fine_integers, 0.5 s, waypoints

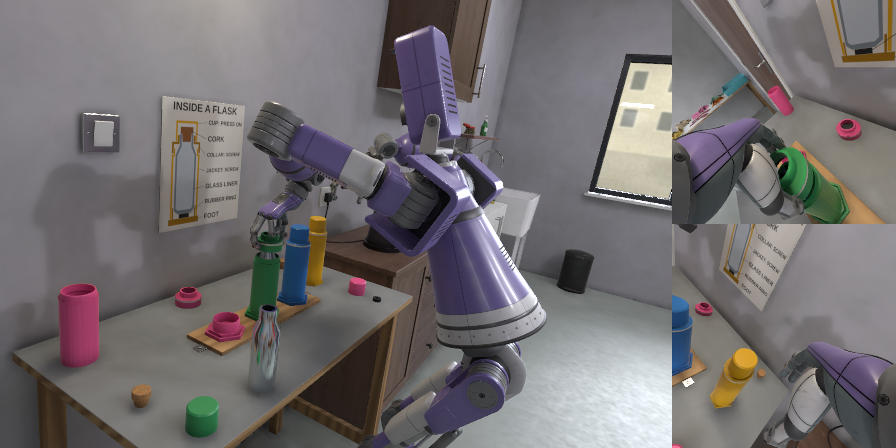R 447 -240 297, 0 0 -100, 96 29 0, 70, tips 15 4 124, 23 89 126, 6 89 126, -10 40 66. L 435 179 223, 1 -1 -100, -26 -96 1, 65, tips 15 -8 124, 24 -88 125, 6 -88 125, -10 -43 56. Base. Camera -246 1052 571, 47 -85 -24, -85 -51 13
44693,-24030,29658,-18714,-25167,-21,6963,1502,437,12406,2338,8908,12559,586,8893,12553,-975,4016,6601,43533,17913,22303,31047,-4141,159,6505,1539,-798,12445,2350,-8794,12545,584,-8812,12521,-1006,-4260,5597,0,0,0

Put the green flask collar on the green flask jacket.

44676,-24032,29656,-18712,-25166,-20,6938,1492,470,12406,2335,8925,12559,585,8875,12551,-982,4029,6581,43546,17911,19631,31044,-4126,302,5034,1680,-3495,12129,2207,-7355,12492,607,-7420,12321,-1006,-4309,5604,-2,-2,0
